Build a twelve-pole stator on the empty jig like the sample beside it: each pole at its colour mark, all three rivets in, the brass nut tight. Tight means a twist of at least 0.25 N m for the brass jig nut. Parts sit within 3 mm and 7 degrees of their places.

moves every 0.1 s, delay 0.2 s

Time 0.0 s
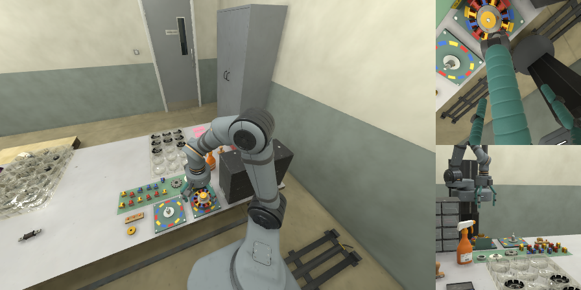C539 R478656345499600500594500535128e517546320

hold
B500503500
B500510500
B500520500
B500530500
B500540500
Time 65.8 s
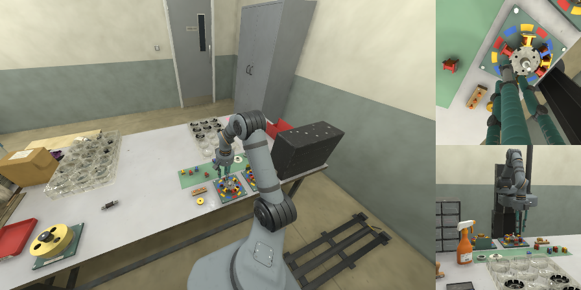C539 R506677393499600500600501508036e522563354

R453501532501515500500
R453502532501515500500
R453504532501515500500
R456511530501513500500
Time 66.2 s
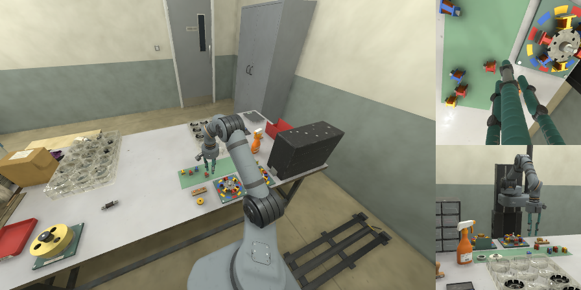C539 R486677407500600500599500484036e507572362

R461520527502510500500
R469523523502507500500
R478520517502505501500
R487513510
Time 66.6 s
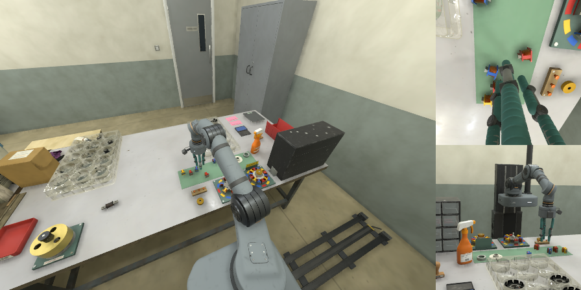C539 R468682419500600499594499465036e492588370

R495505505
R499500502501500500500
hold
hold
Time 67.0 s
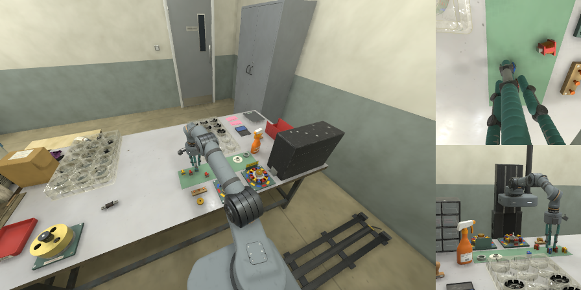C539 R461687424500600500592500461036e486599372

R500504501
R500508501
R500510500
R500509500
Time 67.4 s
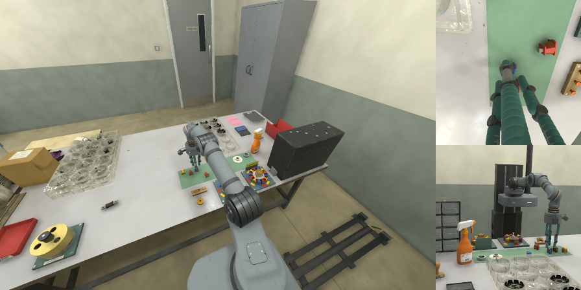C539 R461688424500600501592500461036e486599373

hold
hold
R500500500
R500500500500499500464
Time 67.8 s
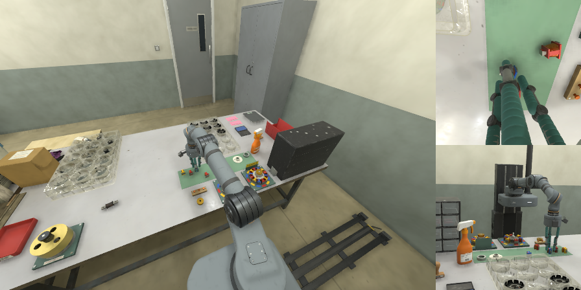C539 R461691424500600501592500461036e486601373

hold
R500500500
hold
hold
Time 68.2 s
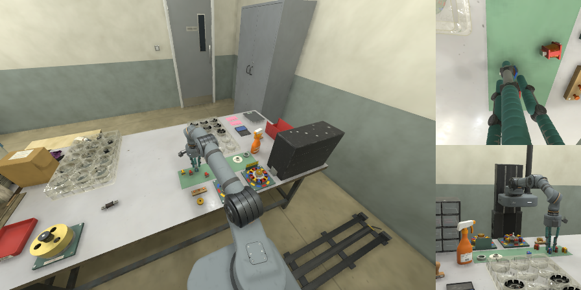C539 R461691424500600501592500462028e486601373

hold
R500499500
R500492500
R501483499
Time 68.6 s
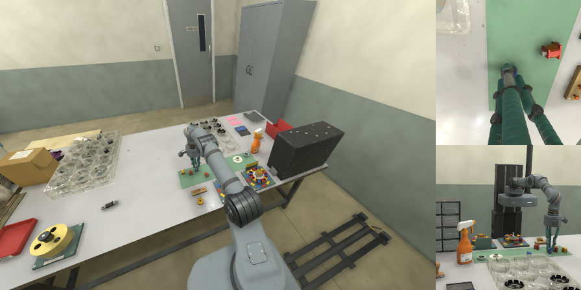C539 R461691424500600501592500462023e486601373

R505472495500501500500
R511466490500502500500e514468492
R523474480499504500500
R534489470499505500500
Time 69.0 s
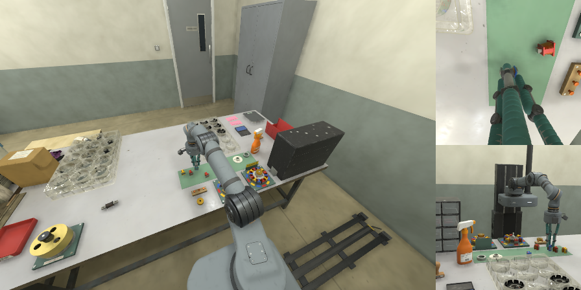C539 R463683423500600501592501461023e489591370

R539498465499506501500
R539500464499506500500
R540501464499506500500
R540502464498505500500
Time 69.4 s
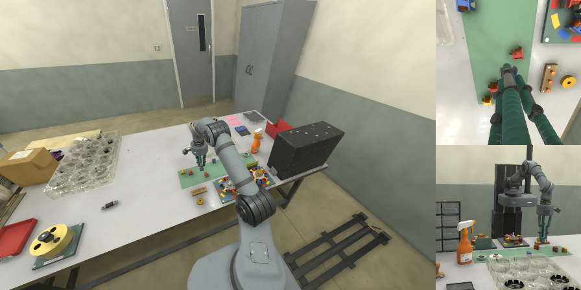C539 R474678412499600502589501455023e499578365

R540502464498506499500
R539502464499506499500
R539502464499506500500
R539501465499505500500
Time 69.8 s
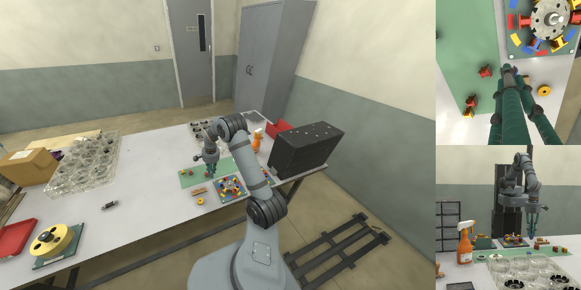C539 R493679395500600502584501446023e514565354

R538501467498505500500
R534501469498505499500
R526501476499504499500
R518501484499503499500
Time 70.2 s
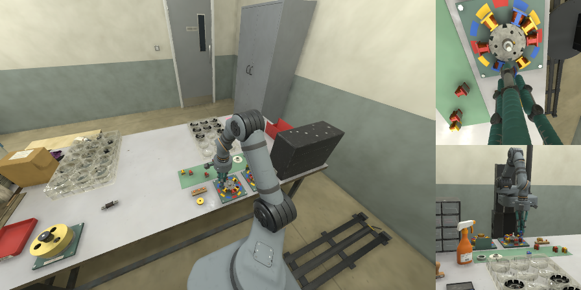C539 R507680382499600502580502441023e522560349

R509501492
hold
R500500500500500500500
hold
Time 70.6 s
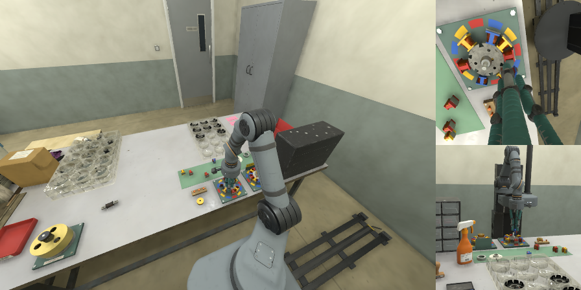C539 R515680374500600500578500437023e527557345

hold
R500503500500498500500
R500507499500496500500
R500510499
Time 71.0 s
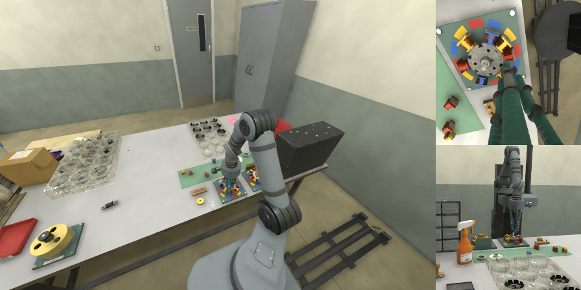C539 R515680374500600501578501437023e527557345

R500510500501499500500
R500508500
R500507500
R501508500
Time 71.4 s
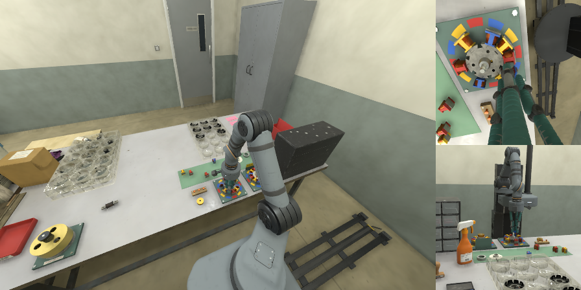C539 R515684374500600501580501440023e526559347

R501508500
R500505501
hold
R500500500
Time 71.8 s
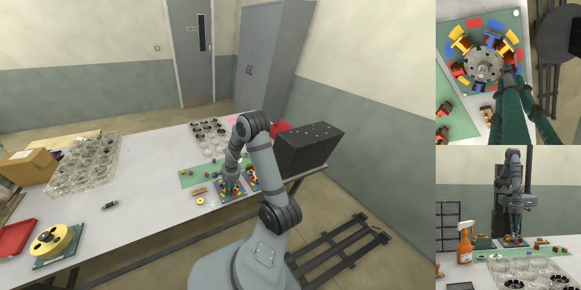C539 R515688374500600501580501440023e526562349

hold
R500500500500500500510
R500500500500500500508
hold
hold
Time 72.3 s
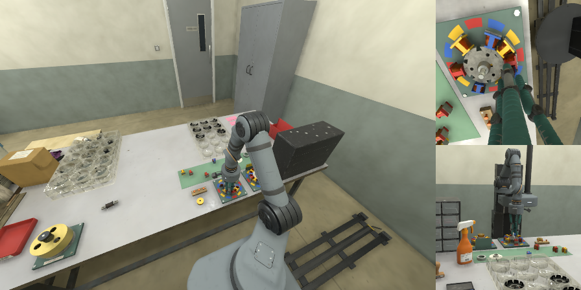C539 R515688374500600501580501440025e526562350

R500499500
R500492500
R499483501500502500500
R492476508500511500500
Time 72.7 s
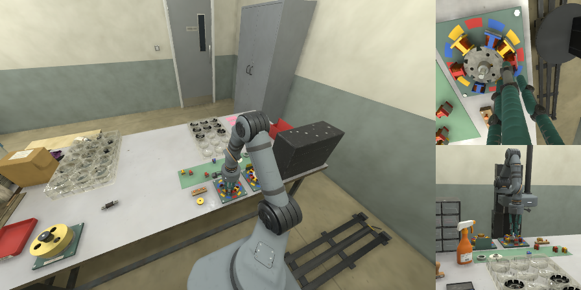C539 R515687374500600501580501440031e526561349

R483474517500522500505
R472483527499534500500e487503505
R465494534499543500500
R463501536500547500500
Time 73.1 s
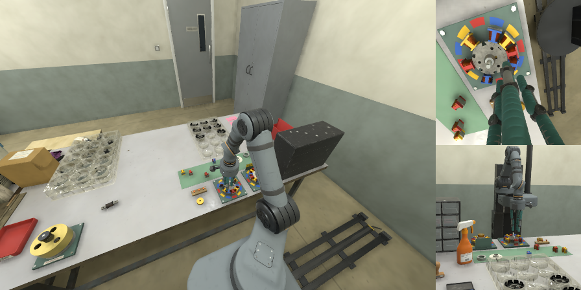C539 R512679378500600502569501428031e525557346

R462502537501547500500
R462504537501546500500
R463508536501542500500
R467517533501532500500
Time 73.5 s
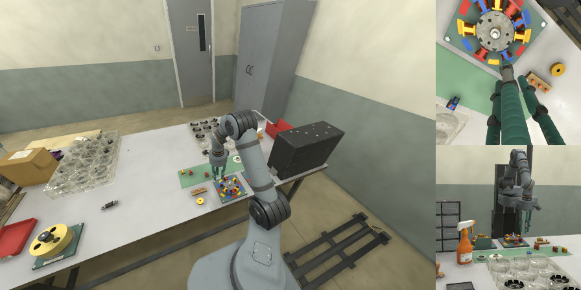C539 R497677393500600500510500400036e515563354

R471523529501521500500
R479522522501512500500
R486516515502507501500
R494508507502503501500
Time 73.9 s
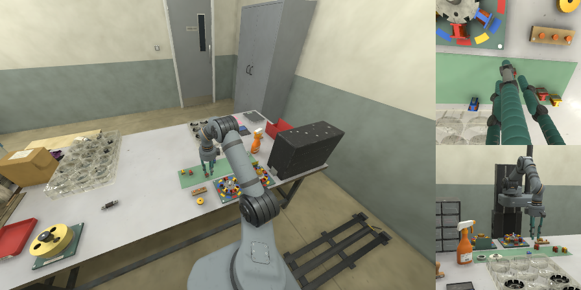C539 R483683407500600499462499408036e503575364

hold
hold
R500500500
hold
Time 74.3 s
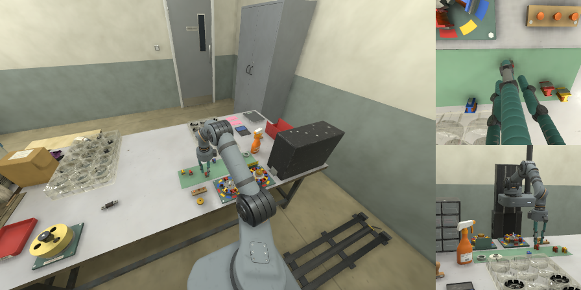C539 R479687411500600500456500410036e500580367

R500504500
R500507500500499500500
R500509500
R500509500500499500500
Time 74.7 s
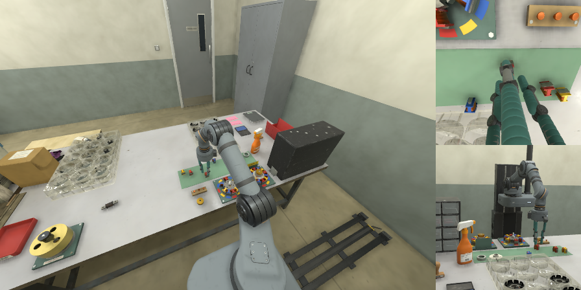C539 R479688411500600501456501410036e500580367

hold
R500502500500500500464
hold
hold
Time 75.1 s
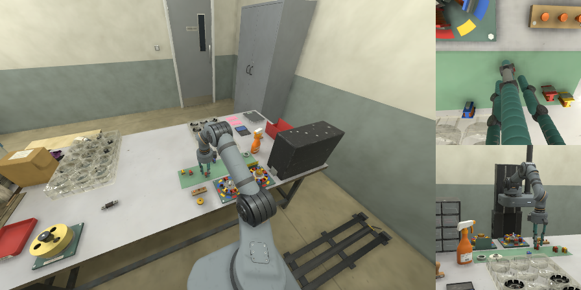C539 R479691411500600501457500410036e500582368

hold
hold
hold
hold
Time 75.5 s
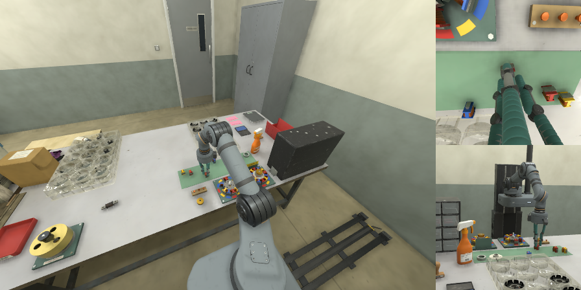C539 R479691411500600501457500410023e500582368

hold
R500498500
R500492500
R500483500
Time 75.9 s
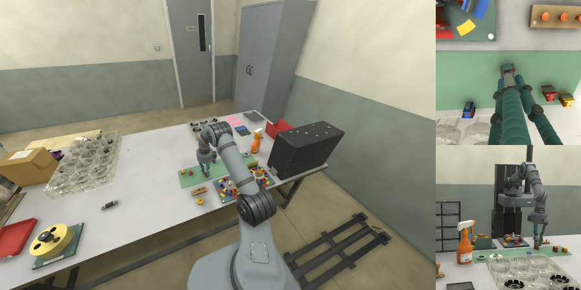C539 R479691411500600501457500410023e500582368

R500471500
R502461499500498500500
R512461495500491500500
R524468491499481500500
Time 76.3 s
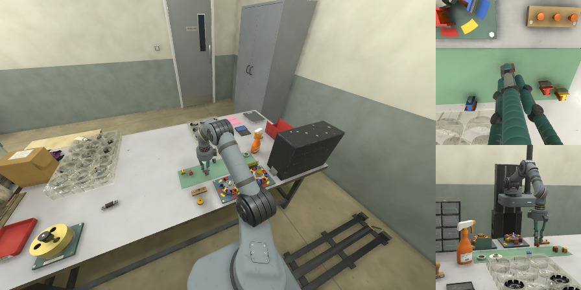C539 R480682411499600501457501410022e501575365

R537481486499473500500
R544493483499467500500
R547499482499464499500
R547500482499464499500e535489488
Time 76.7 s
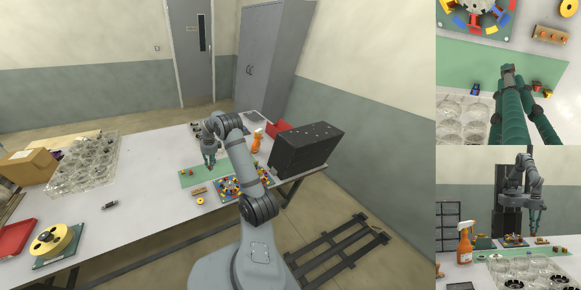C539 R489671407499600501481501402023e509567360

R546500482499464500500
R548500481499464500500
R547500482499464500500
R544502483499465500500
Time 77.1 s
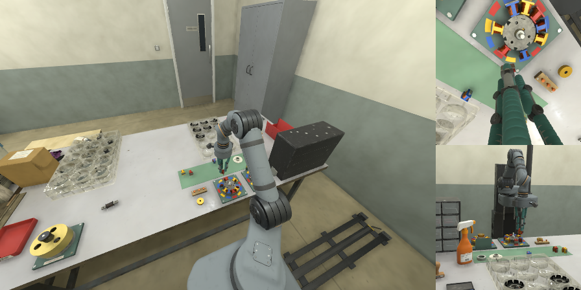C539 R509671399500600501533501406023e524562354

R533510487500474500500
R521518492500484500500
R509520496
R502518499500498499500
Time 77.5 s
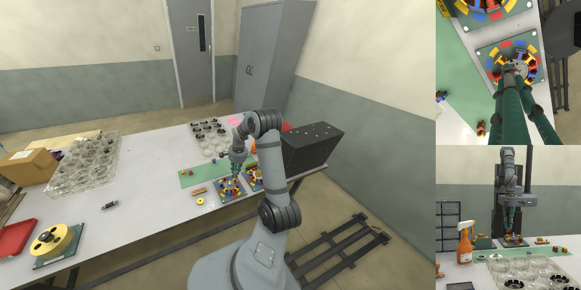C539 R526673392499600501573501431023e536559350

R500510500
R499503500500500500500
hold
hold
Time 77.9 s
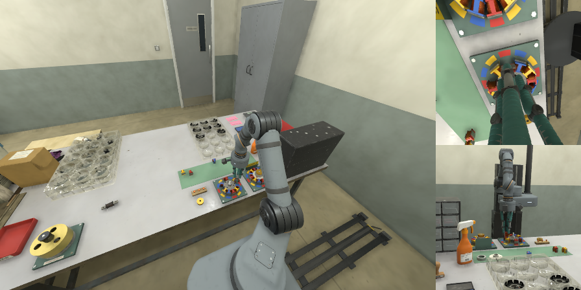C539 R529680391500600501577500436023e536562353

R501503500501497501500
R501506500503495501500
R501508500
R500509500
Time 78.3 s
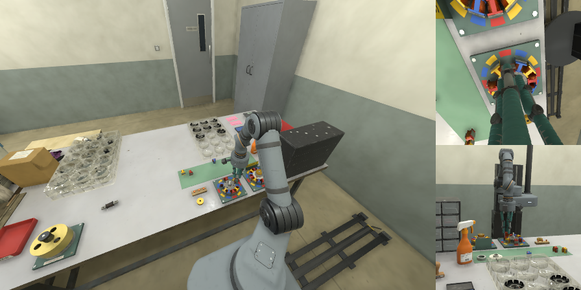C539 R529681391499600501578501437023e537563353

R500510500
R500508500500500501500
R500507500
R500508499
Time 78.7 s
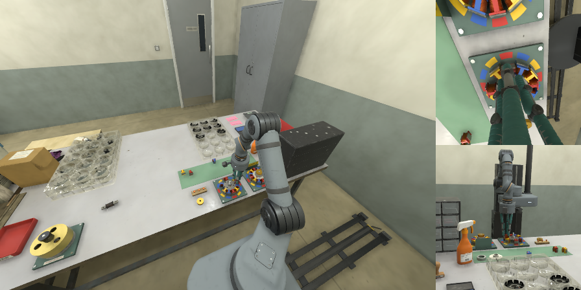C539 R529685391499600503580503440023e537564354

R500506500
hold
hold
R500500500500500500510
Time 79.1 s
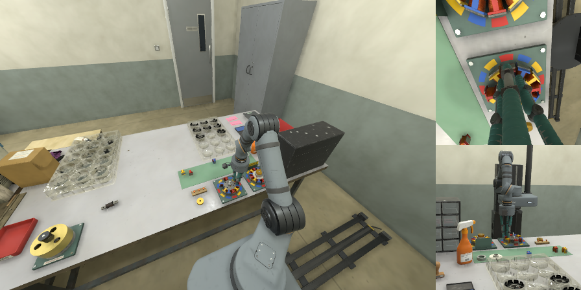C539 R529688391498600503580503440023e537566356

R500500500500500500508
hold
hold
R500499499
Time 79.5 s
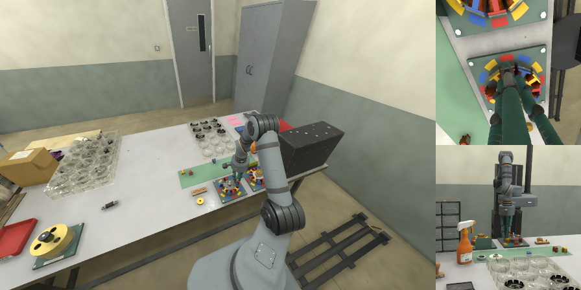C539 R529688391498600503580503440027e537566356

R500493500
R498484501
R490476504500498499500
R480474506500495499505
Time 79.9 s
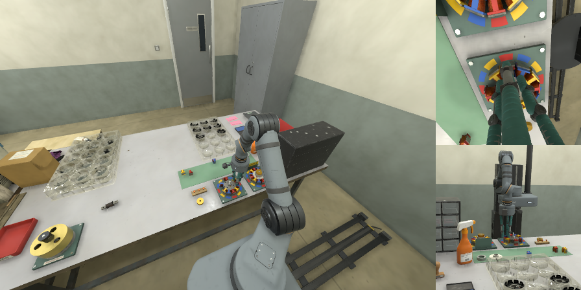C539 R529687391498600503580503440031e537565355

R466483510499492499500
R456494514499490499500
R450500516499489499500
R450501516500489500500
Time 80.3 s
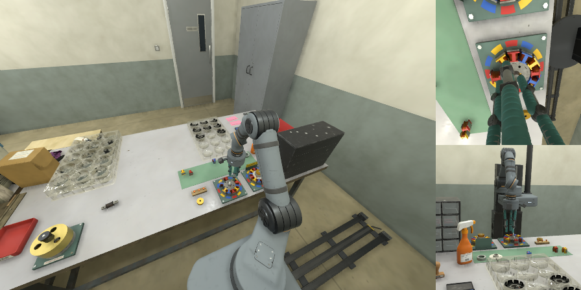C539 R521677394499600503583503445036e532561353

R452500515500489500500
R452500515500489500500
R450500515500489500500
R450501515500489500500
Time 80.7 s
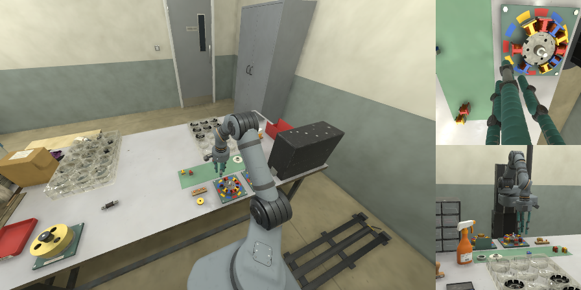C539 R500677400499600501591501459036e518566358

R450500515500489500500
R451501515500489500500e467524509
R452505516501489500500
R454510515501490500500
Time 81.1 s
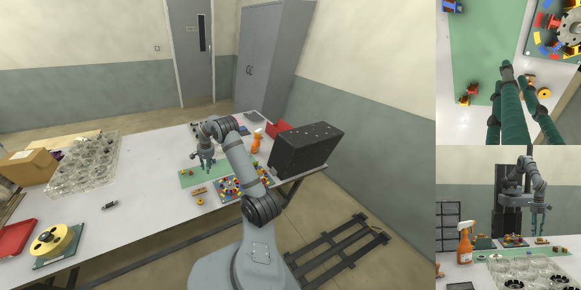C539 R476677408500600500597500477036e499577363

R457517514501492500500
R464522511501495500500
R473521509501497501500
R483515507501498501500
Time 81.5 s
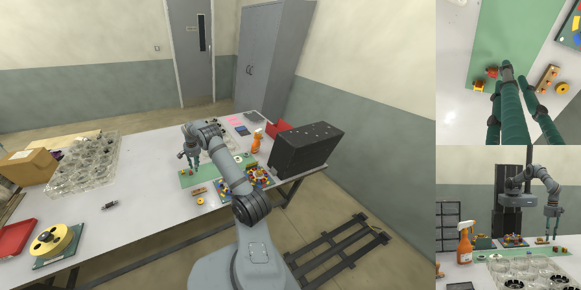C539 R459681413500600500599500489036e488587367

R492507504
hold
hold
hold
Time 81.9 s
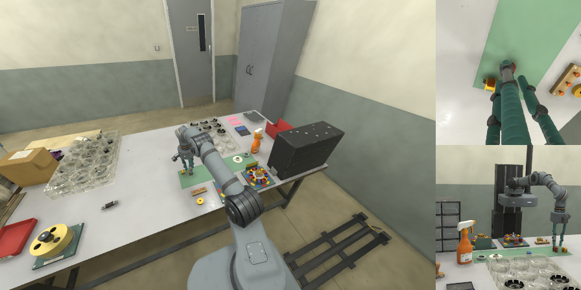C539 R451688416500600500600500493036e481596368

hold
hold
R501504500
R501508500
R501510499
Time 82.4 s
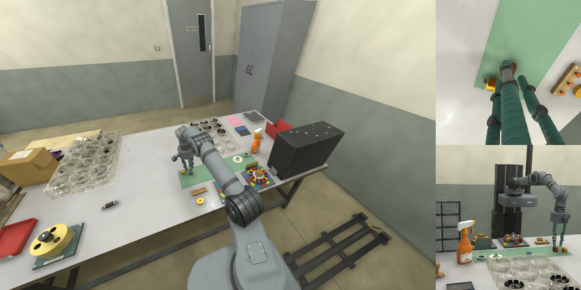C539 R451687416500600501600500493036e481596368

R500508499
R500505500
R500502500500500500464
hold
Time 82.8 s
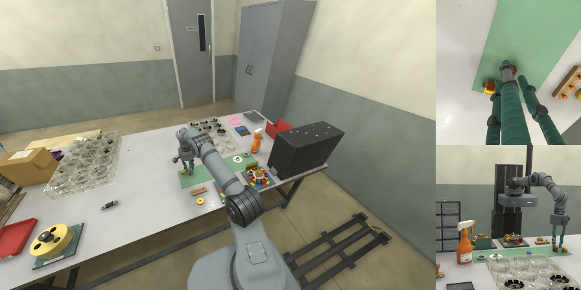C539 R451691416500600500600500493036e481598369

hold
hold
hold
hold
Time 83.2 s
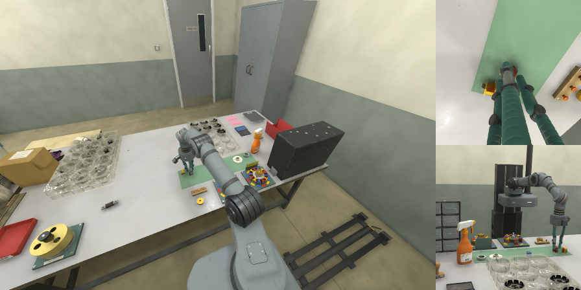C539 R451692416500600501600500493025e481598369

hold
hold
R500498500
R500491500
